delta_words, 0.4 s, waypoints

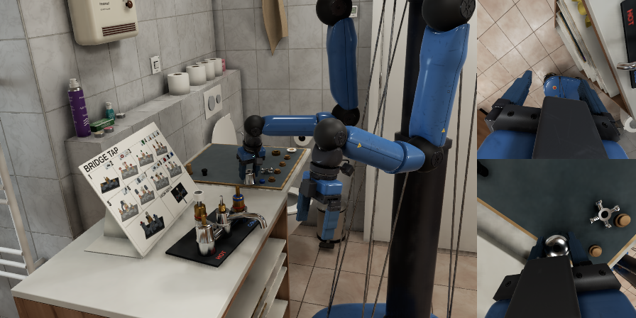R -5 646 1533, -14 94 31, 91 0 42, 46. L 147 531 924, -18 98 -9, -44 0 90, 94. Base. Camera 1564, -2 36 93, 100 7 0

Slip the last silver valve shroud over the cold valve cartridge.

R left 2 up 31 near 14 ccw 5 close 9 L right 0 B500500500
